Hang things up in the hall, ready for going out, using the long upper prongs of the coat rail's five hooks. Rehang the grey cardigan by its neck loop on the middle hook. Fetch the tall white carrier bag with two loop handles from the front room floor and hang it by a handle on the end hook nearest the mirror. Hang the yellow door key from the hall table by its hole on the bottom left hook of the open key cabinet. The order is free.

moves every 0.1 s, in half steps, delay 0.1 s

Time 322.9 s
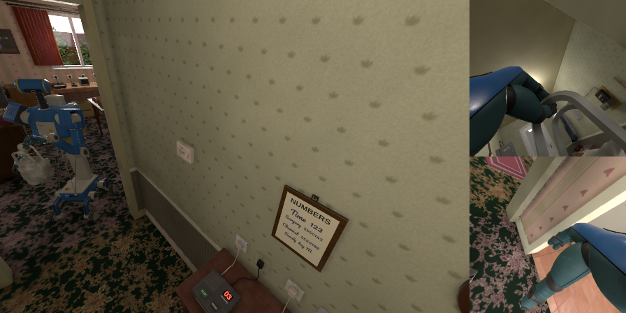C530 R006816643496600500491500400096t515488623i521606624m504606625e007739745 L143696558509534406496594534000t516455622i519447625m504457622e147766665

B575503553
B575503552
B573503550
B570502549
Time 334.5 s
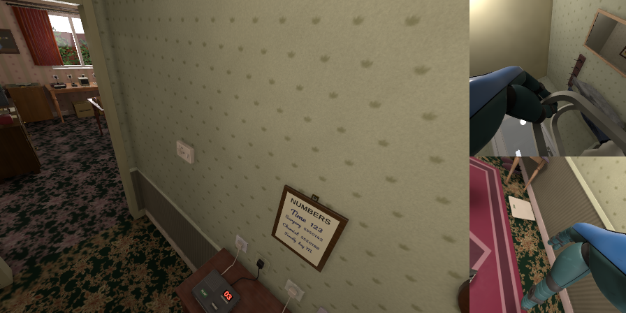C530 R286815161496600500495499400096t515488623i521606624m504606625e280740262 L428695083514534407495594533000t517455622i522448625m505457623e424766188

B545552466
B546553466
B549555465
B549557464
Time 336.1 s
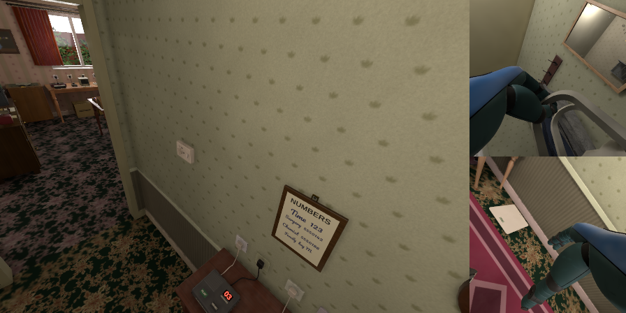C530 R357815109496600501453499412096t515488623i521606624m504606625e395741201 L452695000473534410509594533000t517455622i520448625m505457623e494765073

B551558462
B552558462
B550556463
B549556463
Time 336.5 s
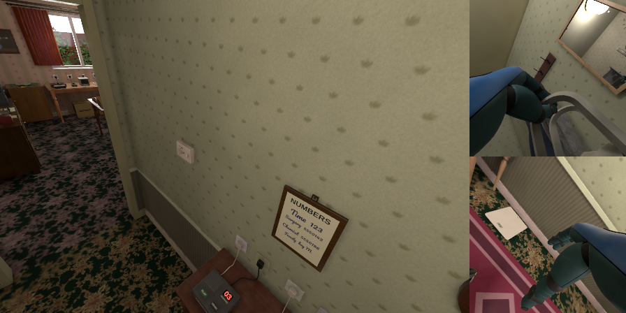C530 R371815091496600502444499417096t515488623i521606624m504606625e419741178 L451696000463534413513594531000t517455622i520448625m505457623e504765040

Lt507478489 B549555463
B547554465
B545552466
B545552466
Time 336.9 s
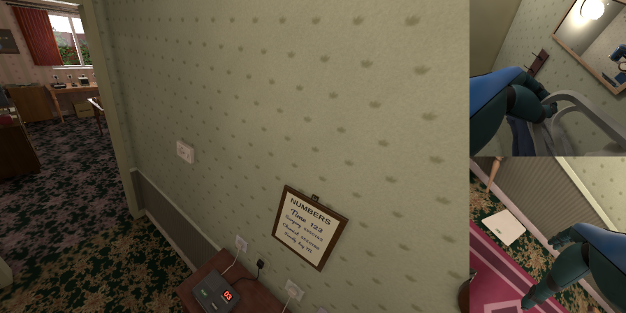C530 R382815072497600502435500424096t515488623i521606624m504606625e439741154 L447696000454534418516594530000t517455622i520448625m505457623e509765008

B544549467
B542547469
B540547470
B538544471
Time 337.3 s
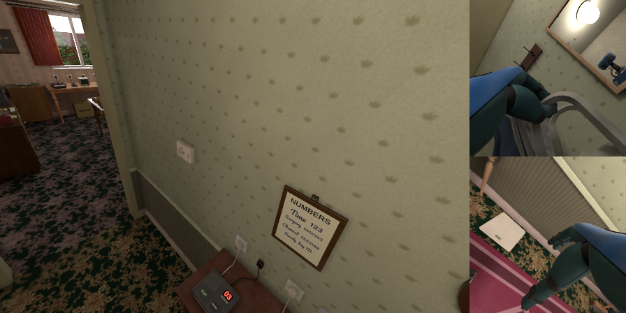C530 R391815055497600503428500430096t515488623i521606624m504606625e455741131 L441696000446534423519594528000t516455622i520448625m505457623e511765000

B537542472
B536541473
B533539475
B531537476
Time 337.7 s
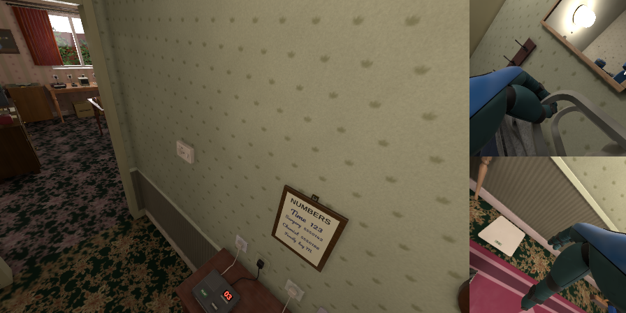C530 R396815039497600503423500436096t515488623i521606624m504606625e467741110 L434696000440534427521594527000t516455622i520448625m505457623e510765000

B529534478
B527531480
B525529481
B525527483
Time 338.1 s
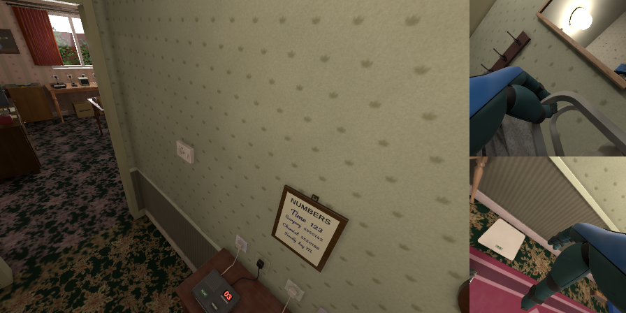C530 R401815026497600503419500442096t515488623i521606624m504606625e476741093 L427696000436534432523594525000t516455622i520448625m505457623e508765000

B525524485
B522521487
B516519487
B512516489
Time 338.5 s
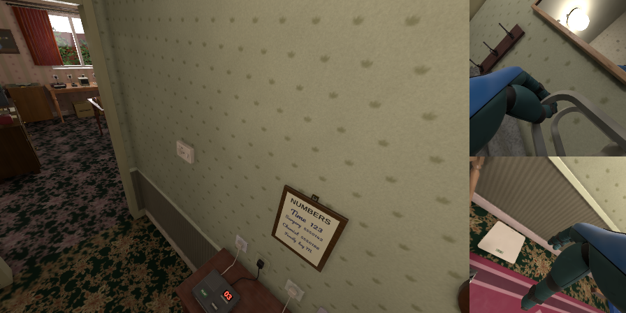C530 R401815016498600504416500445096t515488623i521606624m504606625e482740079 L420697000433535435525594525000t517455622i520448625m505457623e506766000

B509514491
B507511493
B504508495
B503505497
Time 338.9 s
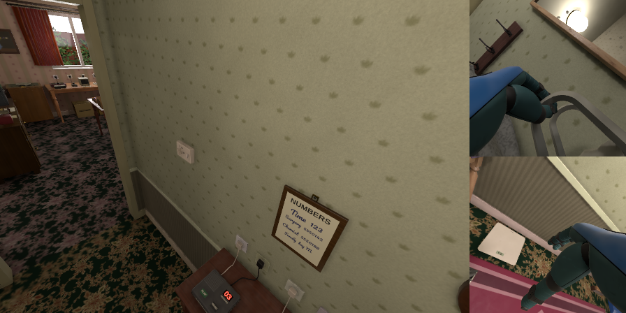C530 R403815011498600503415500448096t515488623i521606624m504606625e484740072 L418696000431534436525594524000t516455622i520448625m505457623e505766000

hold
hold
hold
hold
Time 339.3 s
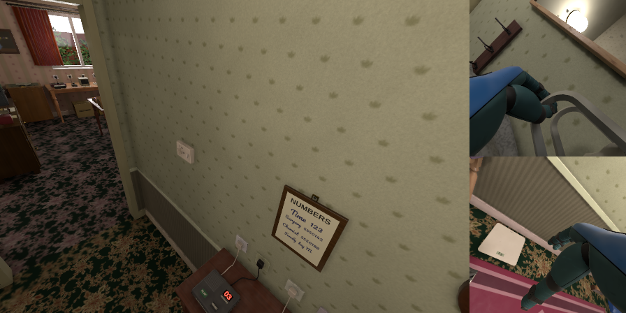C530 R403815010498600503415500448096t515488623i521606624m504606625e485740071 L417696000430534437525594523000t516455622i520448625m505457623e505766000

hold
hold
hold
B493500501
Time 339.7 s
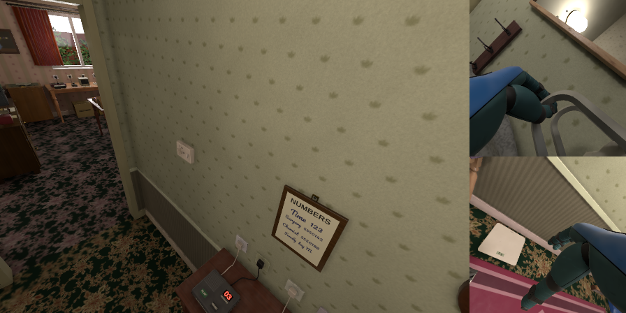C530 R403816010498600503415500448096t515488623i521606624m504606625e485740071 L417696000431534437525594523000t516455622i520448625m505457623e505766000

B479499504
B462498507
B450497510
B443497511
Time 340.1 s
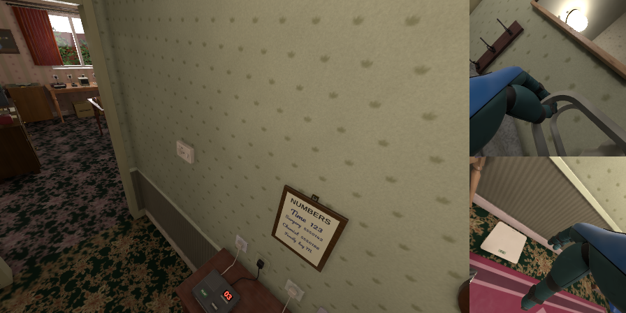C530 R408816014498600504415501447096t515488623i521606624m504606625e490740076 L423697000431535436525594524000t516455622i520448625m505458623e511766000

B442496512
B448498509
Li499520490 B458498508
B474498505
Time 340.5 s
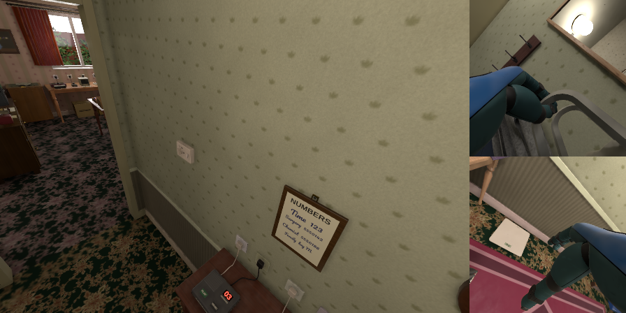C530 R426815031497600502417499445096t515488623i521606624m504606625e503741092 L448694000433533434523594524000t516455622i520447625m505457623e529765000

B489499503
hold
hold
hold
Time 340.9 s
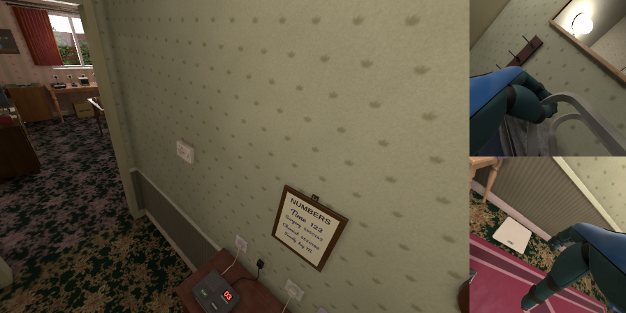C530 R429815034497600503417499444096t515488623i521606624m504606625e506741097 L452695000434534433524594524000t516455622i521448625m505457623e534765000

hold
Lm500503497
hold
Lm500503498
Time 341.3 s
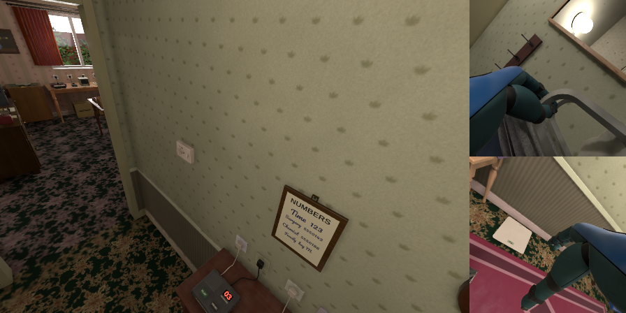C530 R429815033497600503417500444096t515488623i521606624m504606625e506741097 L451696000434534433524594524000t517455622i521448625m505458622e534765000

Lt507479490
Lm501501500
hold
R499500498 L497498499m501502499
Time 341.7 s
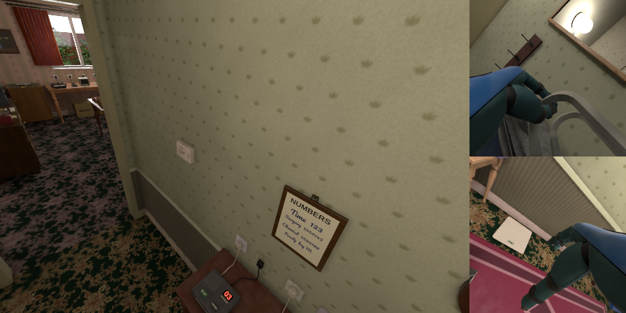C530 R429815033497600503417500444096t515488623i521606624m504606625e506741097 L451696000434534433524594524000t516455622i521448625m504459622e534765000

R499492498e511476508 L497492499m500503498e506492503
R497482499e511464508 L497482499t507478489e506482503
R498472501e511452508 L499470498e507470505
R500464500e511446508 L500462500e506462503
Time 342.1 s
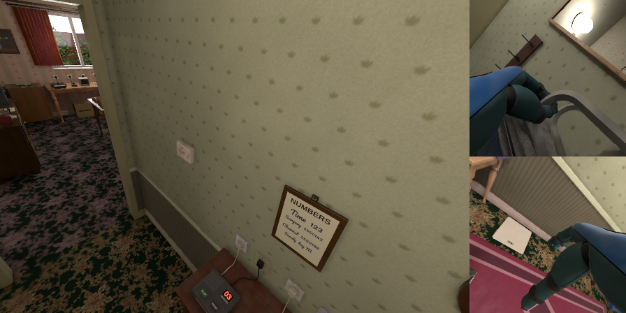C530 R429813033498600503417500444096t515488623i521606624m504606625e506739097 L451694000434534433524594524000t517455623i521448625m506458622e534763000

R500456500e511440508 L500452500e503458501
R499448498e512438510 L500446500e500454496
R497448499e512438510 L499446498e500454496
R497456499e511440508 L497454499e504456500
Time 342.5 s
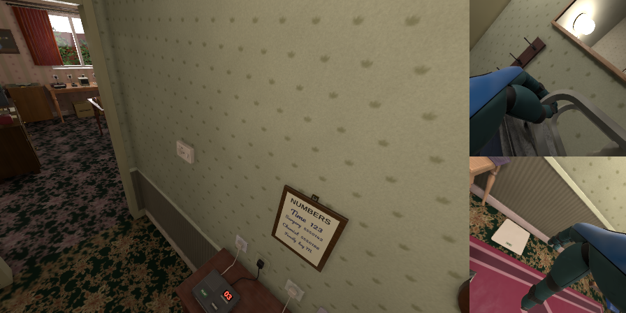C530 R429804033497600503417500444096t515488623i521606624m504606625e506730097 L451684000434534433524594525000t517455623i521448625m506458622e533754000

R500462500e513440507 L497460499e506460503
R499460498e513440507 L497458499e506460503
R499458498e513440507 L497456499e505458502
R497460499e511440508 L497458499e506460503
